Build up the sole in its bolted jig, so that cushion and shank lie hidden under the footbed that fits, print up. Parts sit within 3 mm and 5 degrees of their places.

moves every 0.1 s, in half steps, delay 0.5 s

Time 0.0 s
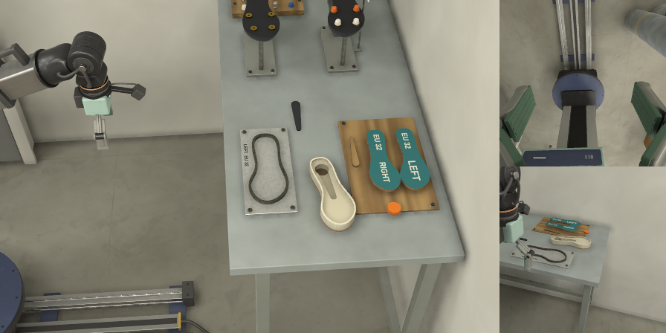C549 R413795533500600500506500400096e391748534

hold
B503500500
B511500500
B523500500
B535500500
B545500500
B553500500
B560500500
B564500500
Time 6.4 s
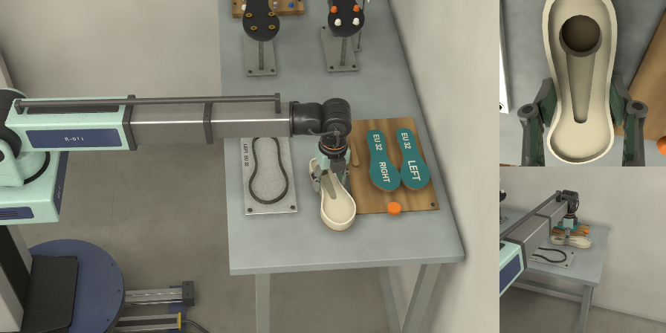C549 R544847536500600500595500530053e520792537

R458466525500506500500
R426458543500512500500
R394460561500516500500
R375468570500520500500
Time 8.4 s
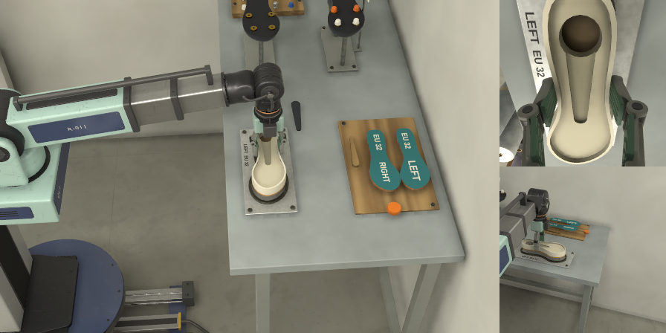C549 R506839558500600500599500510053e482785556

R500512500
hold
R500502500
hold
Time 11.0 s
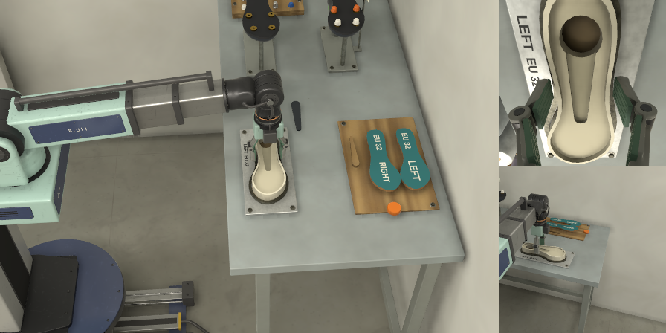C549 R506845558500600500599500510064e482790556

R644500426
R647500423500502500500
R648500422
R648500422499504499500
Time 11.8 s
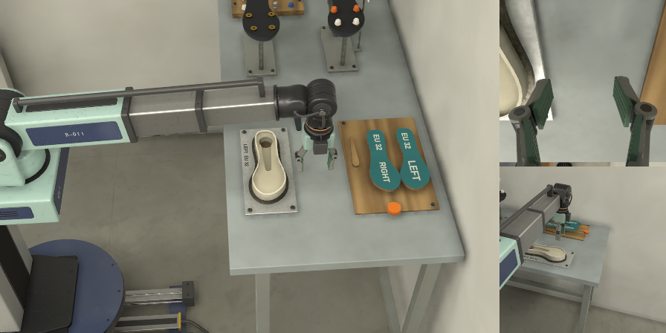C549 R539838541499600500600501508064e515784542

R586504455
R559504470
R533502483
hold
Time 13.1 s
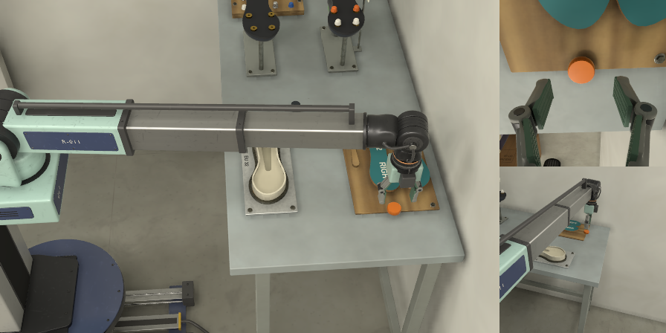C549 R584839518500600500600500506064e559784520

R500512500
R500508500
hold
hold
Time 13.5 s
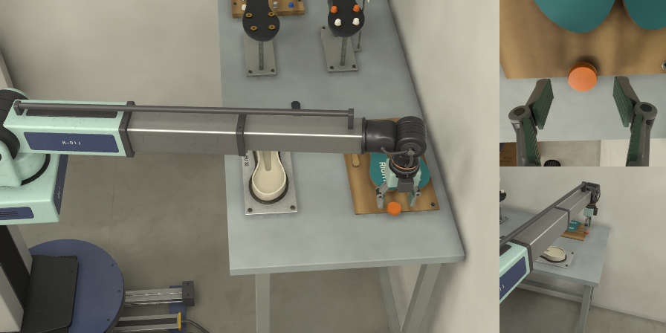C549 R583845518500600500600500506064e558790520

hold
hold
hold
R500500500500500500464
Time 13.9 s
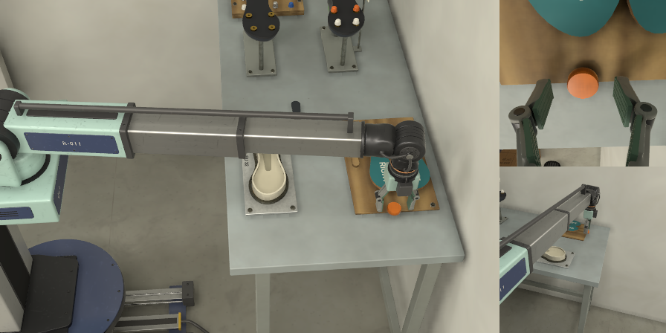C549 R583847518500600500600500506064e558791520

hold
hold
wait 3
R499494501
R497482503500500500496
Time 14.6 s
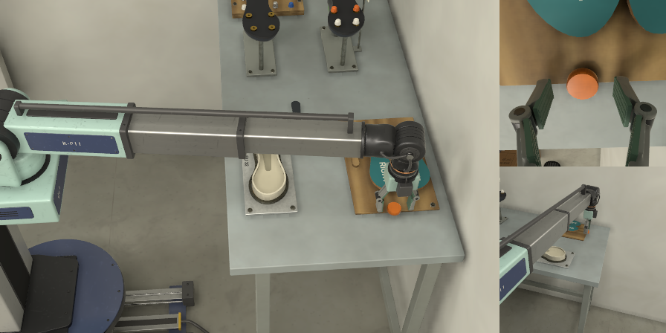C549 R583847518500600500600500506058e559791520

R487466509
R474452519
R452448533
R431452546
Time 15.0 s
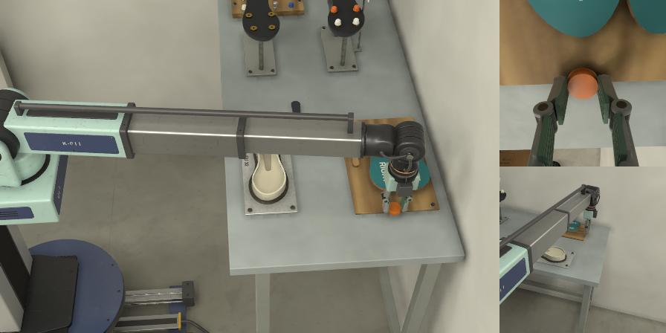C549 R583847518500600500600500506031e558791520

R408464562
R387482575
R376494583
R370500589
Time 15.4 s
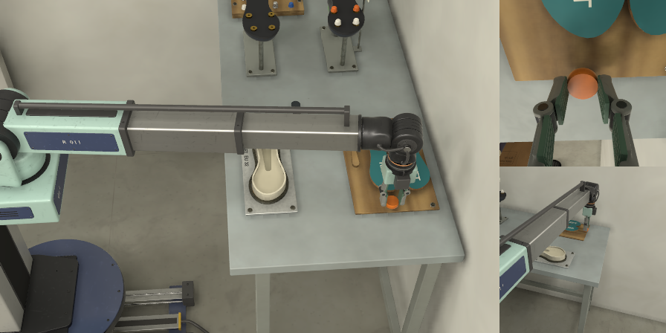C549 R579840521500600500600500506031e554785523

R367500589
R365500590
R365500590
R367500591
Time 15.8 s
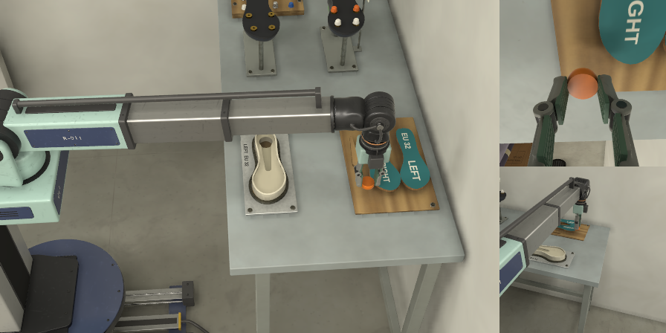C549 R561835533500600500600500506031e536781534

R370502589
R376502583
R389504574
R406506563
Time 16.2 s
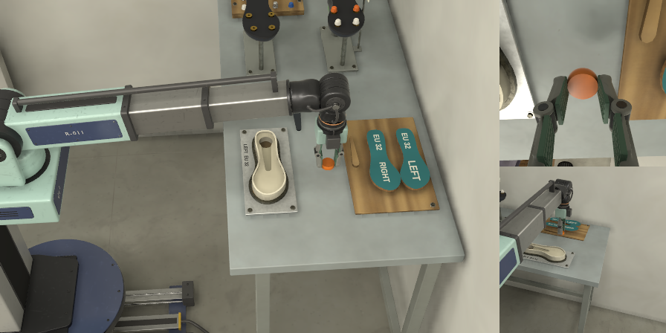C549 R541835547501600500600499506031e519781544

R430506548
R453504532
R474502519
R487502509
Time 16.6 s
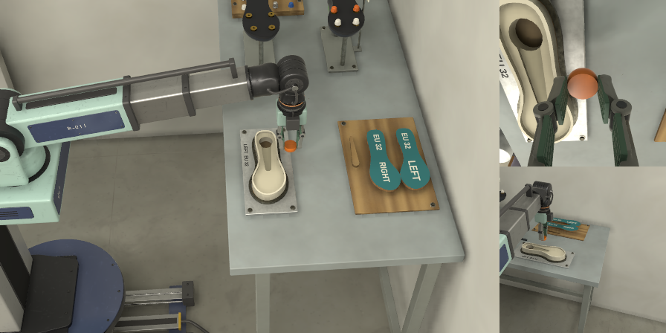C549 R516836564500600500600500506031e491782561

hold
hold
hold
R501506499503500500500
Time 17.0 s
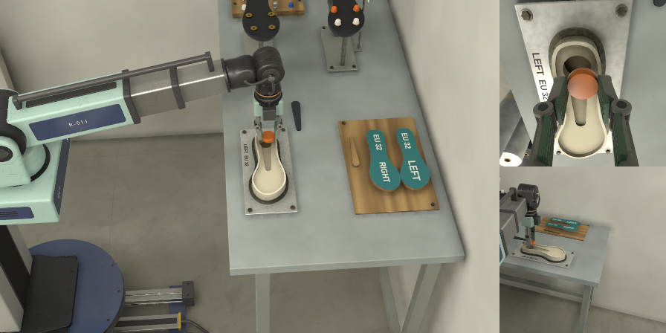C549 R506837570500600500600500506031e481783566

R501514499504500502500
R501518499506500500500
R500518500
R500514500
R499512501
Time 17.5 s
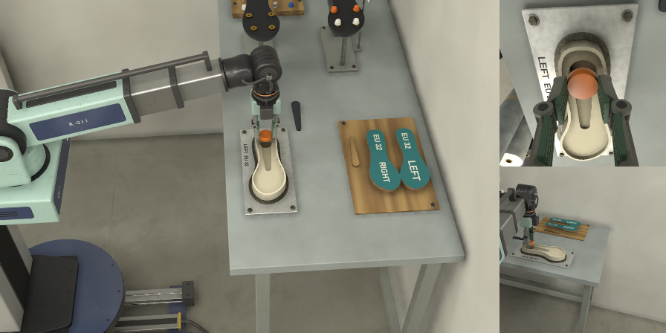C549 R505837571500600501600500506031e481783566

R500508500
R500506500
hold
hold
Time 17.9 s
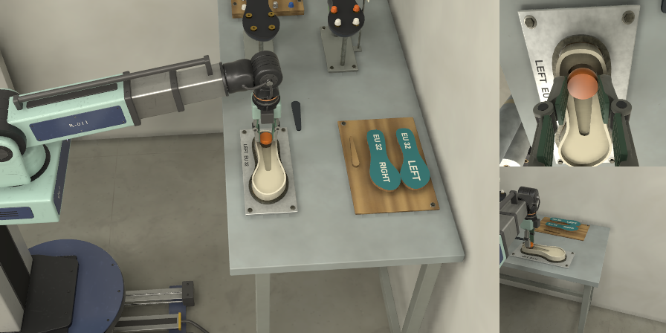C549 R505840571500600503600500506031e481785565

hold
R500500500500500500510
R500500500500500500509
hold
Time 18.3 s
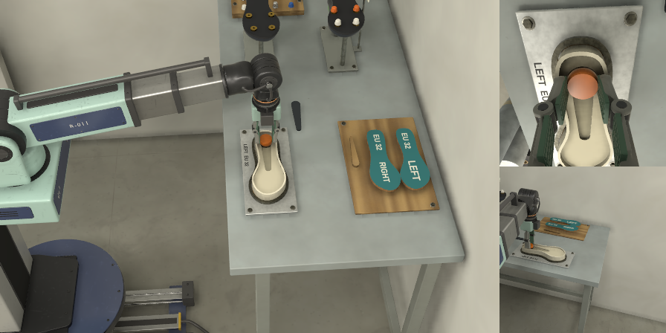C549 R505841571500600503600500506031e481787565

hold
hold
R500498500
R500494500
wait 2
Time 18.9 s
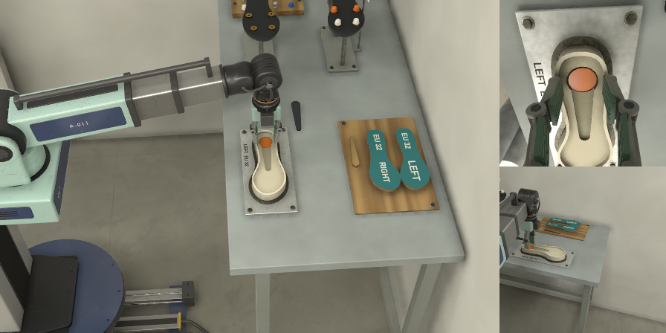C549 R505841571500600503600500506040e481787565

hold
hold
R500500500500500500460
hold
hold
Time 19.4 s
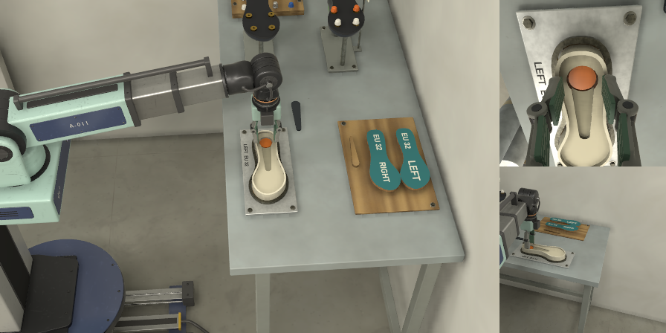C549 R505840571500600503600500506040e481786565

hold
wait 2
R500504500
R500512500
R500518500
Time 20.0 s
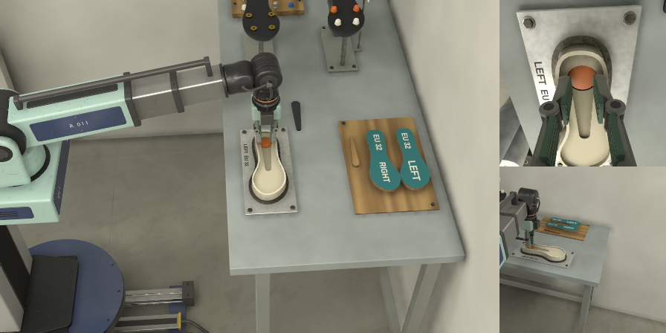C549 R505840571500600503600500506010e481786565

R500522500
R500524500
R500524500
R500520500
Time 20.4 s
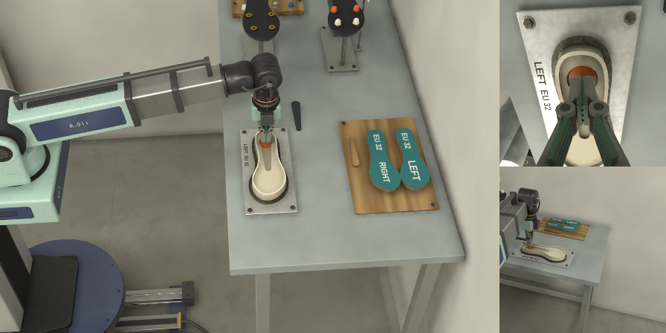C549 R505841571500600503600500506000e481787565

R500524500
R500526500
hold
hold
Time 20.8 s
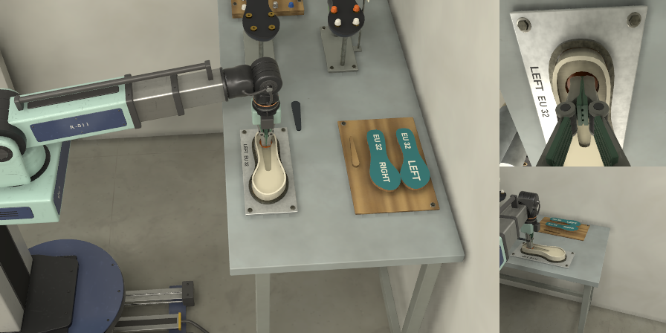C549 R505844571500600503600500506000e481790565

R500512500
R500498500
R500480500
R504462504
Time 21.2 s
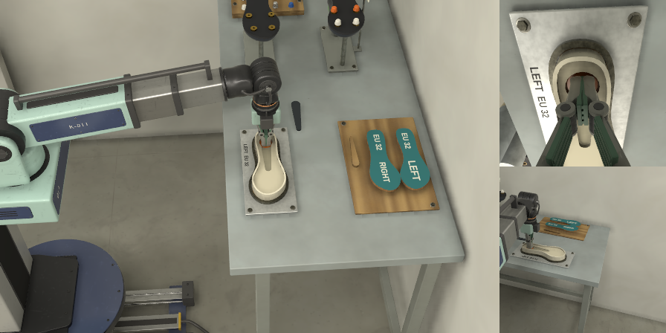C549 R505844571501600503600499506000e481790565

R527460532499500501500
R555474566497502500500
R578490591494502500500
R578496594494502500500
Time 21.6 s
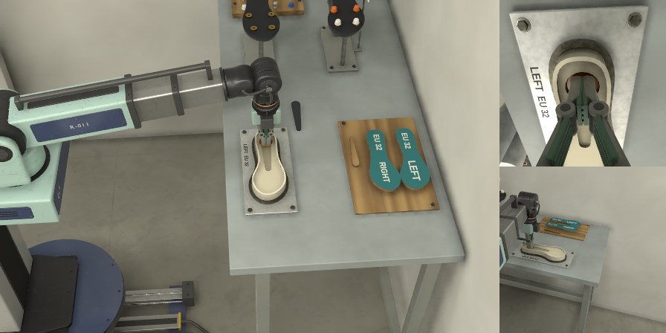C549 R505844571500600503600500506000e481789565

R555498566
R527500532
hold
hold
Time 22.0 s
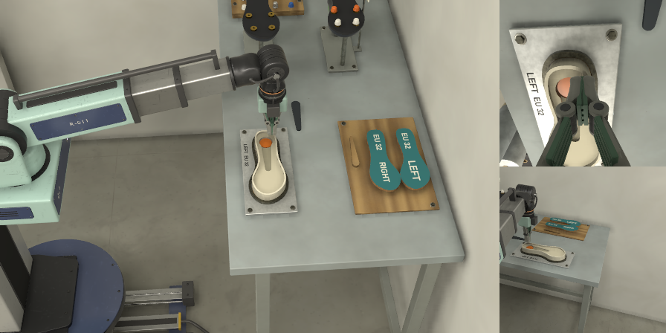C549 R513838580500600502600500505000e489784574

R511506501500500500532
R523514501
R535524500
R538532500500498500500
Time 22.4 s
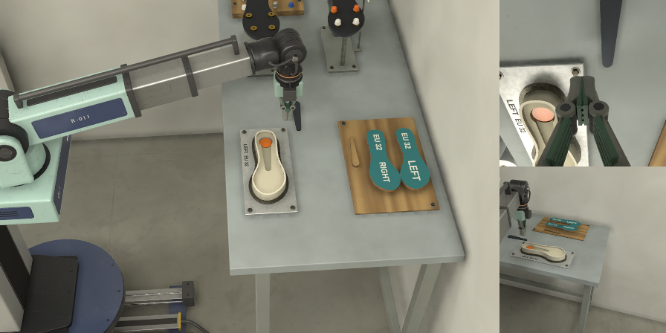C549 R520838588500600500600500505000e496784582

R535538500
R525542501
R514538501
R506532500
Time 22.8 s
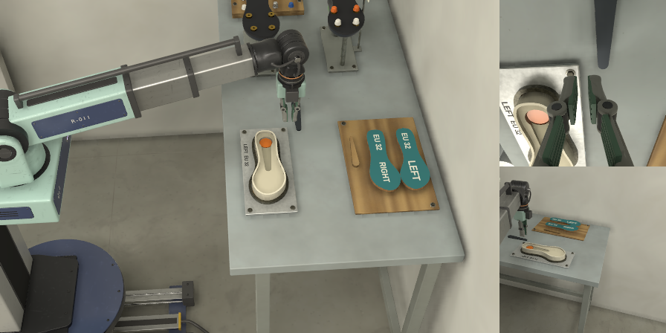C549 R522840588500600500600500505023e498785582

R503524500
R500516500
R500508500
hold
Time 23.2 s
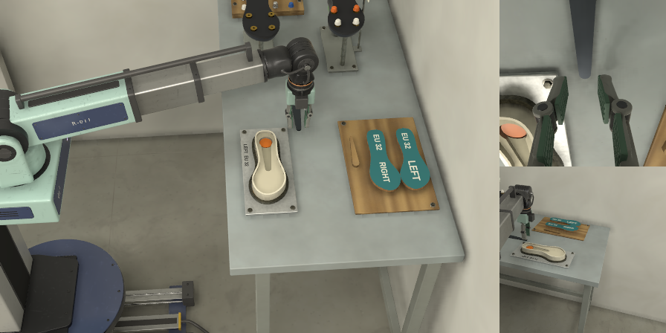C549 R528847588499600500600501506032e504792582

hold
hold
R500500500500500500475
hold
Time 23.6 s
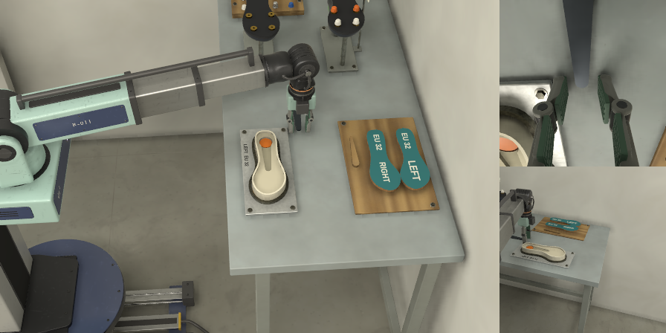C549 R528850588500600500600500506032e504795582

hold
hold
hold
hold
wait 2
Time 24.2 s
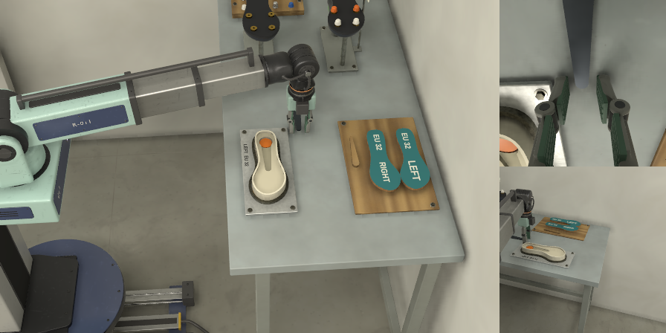C549 R528851588500600500600500506014e504795582

R497488497
R493472490
R485452468
R471442445
R457444414
R446454393
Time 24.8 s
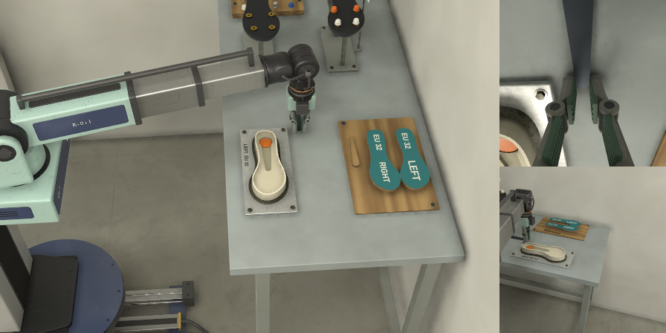C549 R528850588500600500600500505014e504795582

R438474381
R435490378
R438502381
R444506391
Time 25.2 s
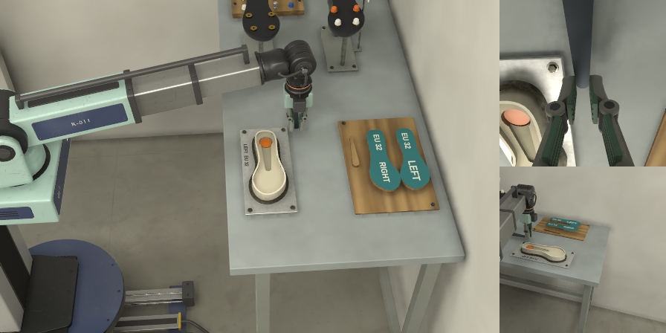C549 R524841580500600500600500506014e500787575

R457506414500502500500
R469504442
R485504468
R494502487
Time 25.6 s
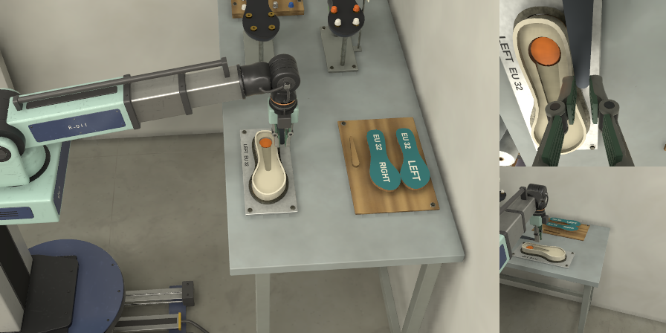C549 R513838559500600500600500505014e488784557

hold
hold
R500506500
R499512501
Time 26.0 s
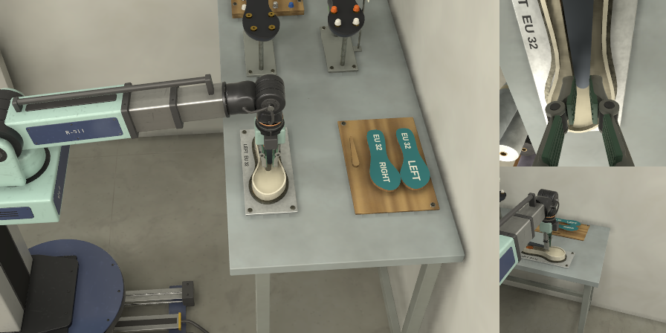C549 R507839547500600500600500505014e482785546

R499516501
R499514501
R500512500
R500510500
hold
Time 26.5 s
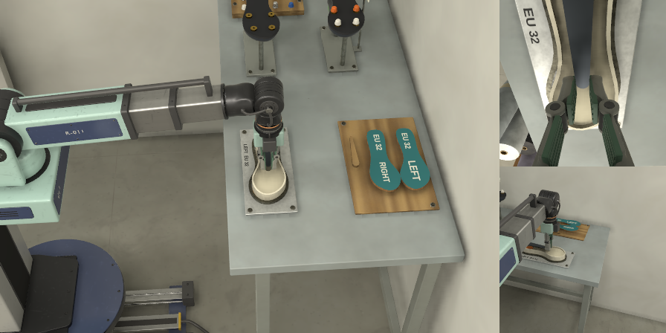C549 R506839546500600500600500505014e482785546

R500504500
hold
hold
hold
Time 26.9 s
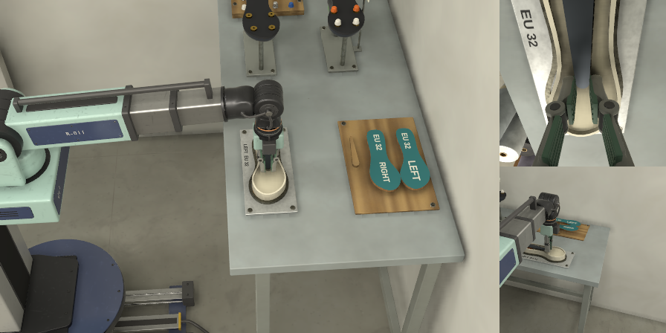C549 R506842546500600500600500505014e482788546

R501500501
hold
hold
R501500499
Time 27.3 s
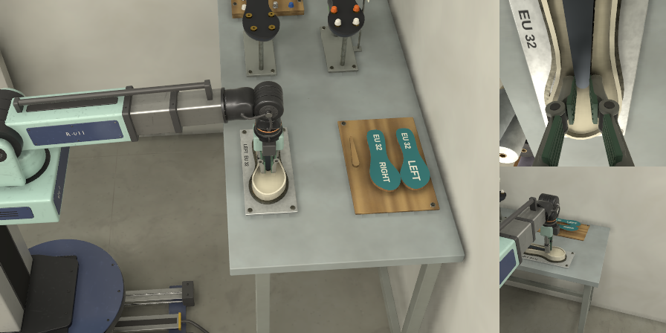C549 R506843546500600500600500505014e482788546

hold
hold
R500500500
R500500500500498500510
R500500500500498500505
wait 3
R500496500
R500490500
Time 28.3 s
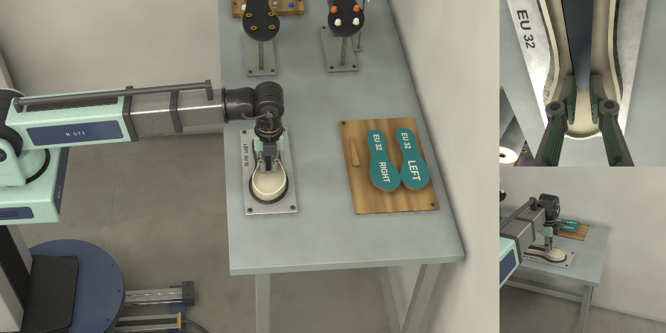C549 R507843546500600500600500505014e482788546

R500482500
R500478500
R500480500
R500486500
R500492500
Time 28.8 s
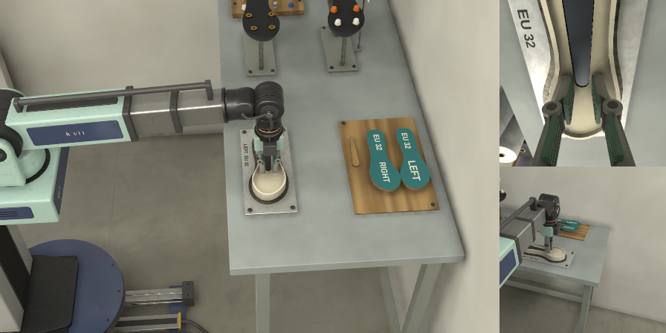C549 R507843546500600500600500506019e482788546

hold
hold
hold
R508500503500500500540
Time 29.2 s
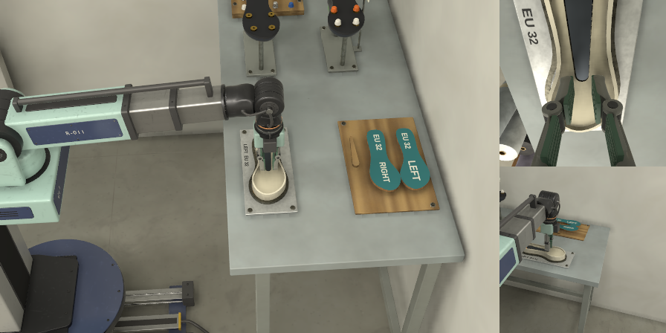C549 R507839546500600500600500506019e482785546

R520500504500500500540
R541500509500500500540
R562500511500500500540
R588498517500500500540
R611498521500498500540
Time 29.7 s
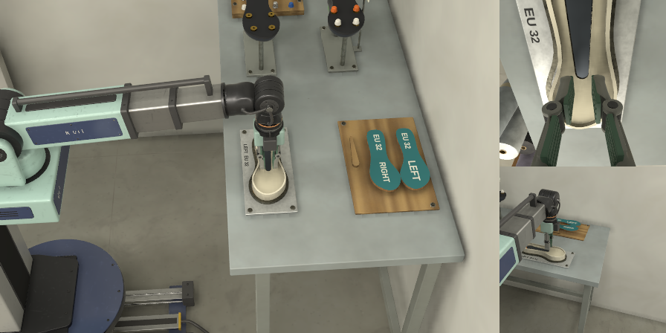C549 R507838546500600500600500505019e482785546

R630500525500498500540
R643500527500498500536
R650500528500498500500
R653500529
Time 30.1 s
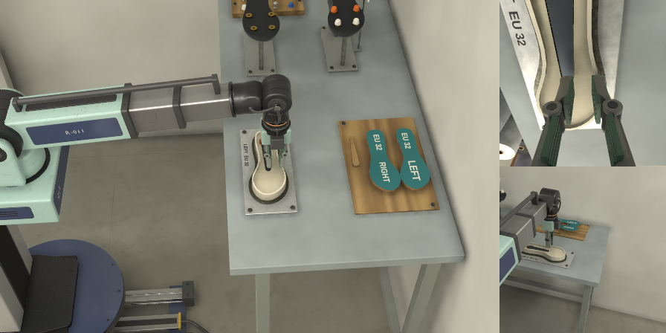C549 R512838548500600500600500505019e488784547

R653500529499496499500
R653500529
R651500530
R650500528501498499500
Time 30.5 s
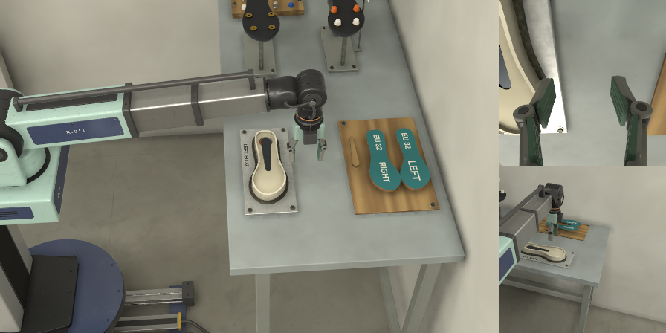C549 R534838552500600500600500506061e509784551

R643500527
R632500523501498499500
R611502521
R590504516
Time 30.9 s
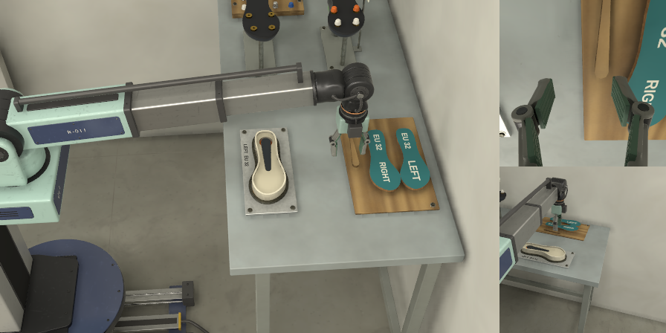C549 R564838557500600499600501508061e543784557

R562504511500498500500
R539504508
R520502504
hold
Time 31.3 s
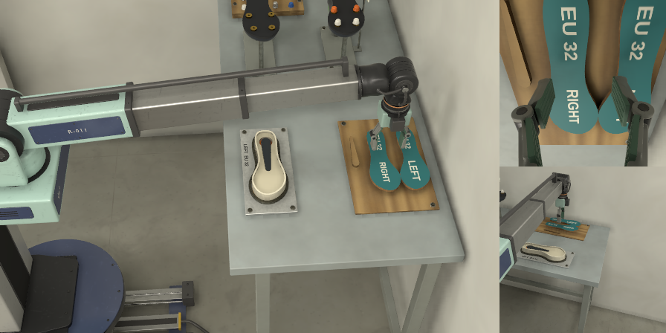C549 R589838562500600500600500509061e566783560

hold
hold
hold
hold
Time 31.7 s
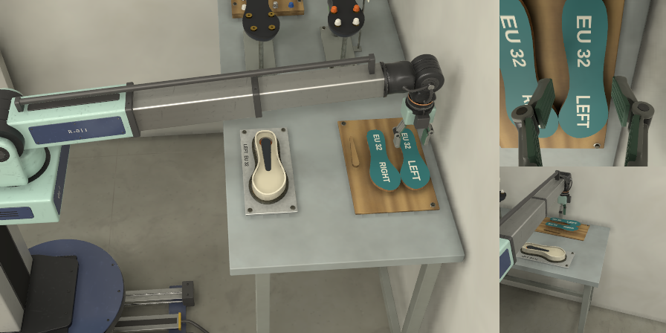C549 R600839564499600500599501510061e575784562

R499512501
R497526500
R497534500
R497532500
R497526500
R500520500
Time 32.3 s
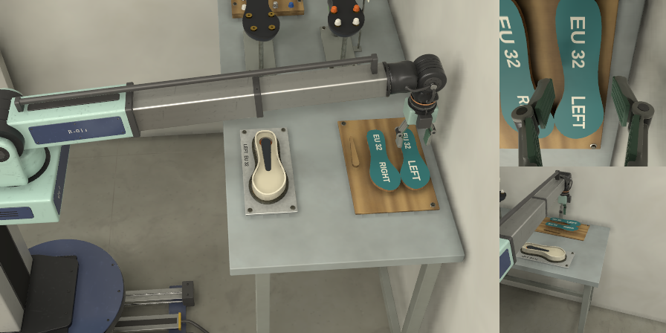C549 R600839564500600500599500510061e575784562

R500512500
hold
R500502500
hold
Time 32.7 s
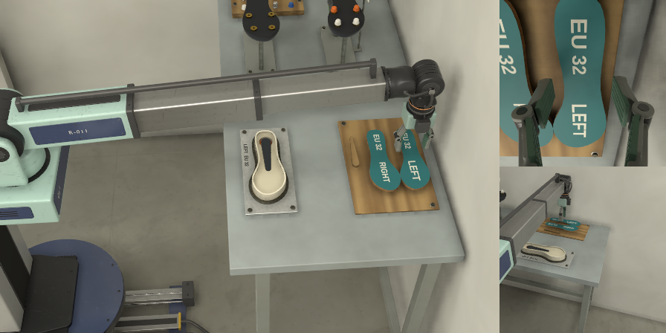C549 R600844564500600500599500510061e575789562

hold
R500500500500500500476
hold
hold
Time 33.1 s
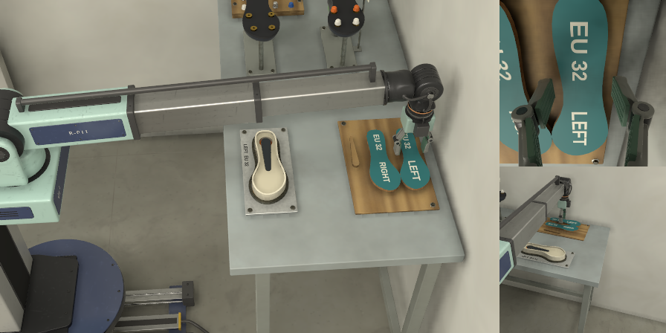C549 R600847564500600500599500510061e575791562

hold
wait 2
R500494500500500500493
R500484500500500500504
R494470500
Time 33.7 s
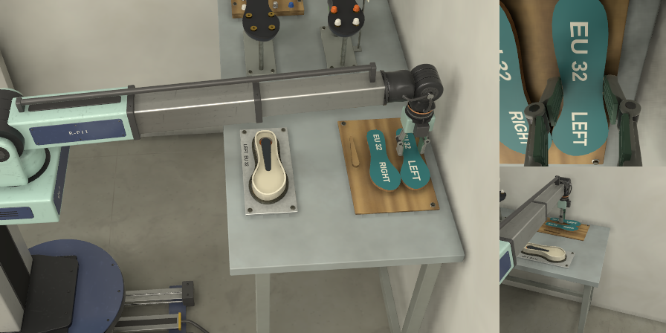C549 R599847564500600500599500510042e575791562

R483456499
R463452498
R438456497
R408470494
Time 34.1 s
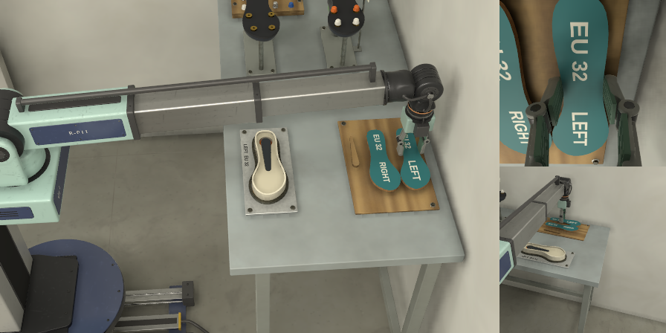C549 R600846564500600500599500510042e575790562

R377484493
R356494490
R340500491
R335500491
